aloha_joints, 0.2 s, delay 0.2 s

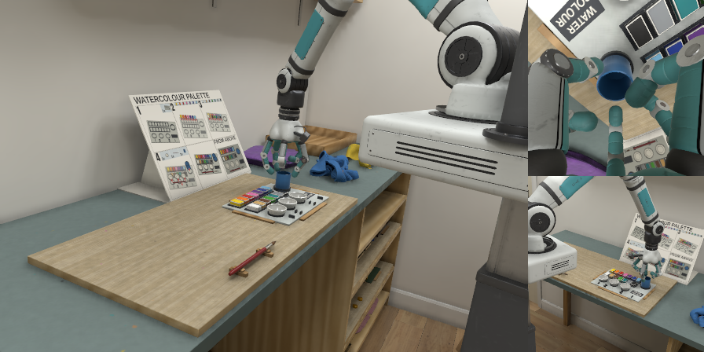R joints 14 45 102 0 33 -27, 575 -128 79, 0 0 -100, 98 22 0, 53, tips 0 -35 147, 26 -8 108, 20 28 147, -21 28 146, -26 -8 109. Torso joints 779. Base. Camera -186 875 406, 62 -74 -27, -75 -65 9
[0.246, 0.777, 1.787, 0.002, 0.576, -0.469, 0.34, 0.000, -0.035, 0.147, 0.026, -0.008, 0.108, 0.020, 0.028, 0.147, -0.021, 0.028, 0.146, -0.026, -0.008, 0.109, 0.779, 0.000, 0.000, 0.000]

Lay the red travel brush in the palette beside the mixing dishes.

[0.246, 0.703, 1.806, 0.002, 0.634, -0.468, 0.34, 0.000, -0.034, 0.147, 0.025, -0.008, 0.108, 0.020, 0.028, 0.147, -0.021, 0.028, 0.146, -0.026, -0.008, 0.108, 0.778, 0.000, 0.000, 0.000]
